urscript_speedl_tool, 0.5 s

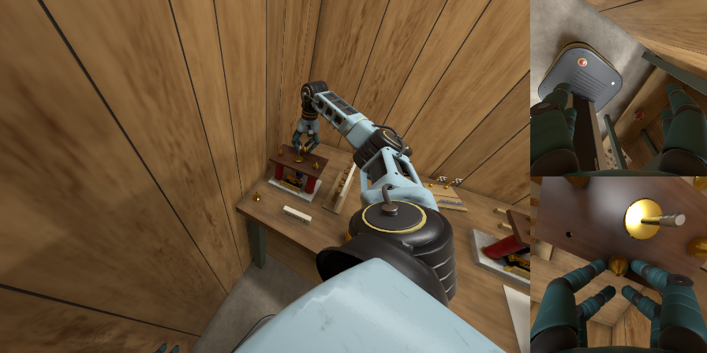R 163 440 616, 0 100 -1, -100 0 8, 29, tips 19 -22 131, 19 23 131, -19 11 128, -19 -12 128. L -254 665 -57, 21 92 33, 4 -34 94, 112, tips 19 66 131, 19 -66 131, -19 -66 131, -19 66 131. Base. Head -42 45. Camera 1375, 0 71 71, 100 0 0

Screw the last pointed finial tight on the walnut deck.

speedl(in_tool([0.002, 0.015, 0.000, 0.00, 0.00, -0.75]), a=5) # right
rq_move(182) # right
set_thumb([0.000, 0.000, 0.000]) # right
set_index([0.000, -0.004, 0.000]) # right
set_middle([0.000, 0.011, 0.002]) # right
set_ring([0.000, -0.008, 0.003]) # right
speedl(in_tool([0.000, 0.000, 0.000, 0.00, 0.00, 0.00]), a=5) # left
rq_move(0) # left
set_thumb([0.000, 0.000, 0.000]) # left
set_index([0.000, 0.000, 0.000]) # left
set_middle([0.000, 0.000, 0.000]) # left
set_ring([0.000, 0.000, 0.000]) # left
set_base([0.000, 0.000, 0.000])
set_head([0.00, 0.00])
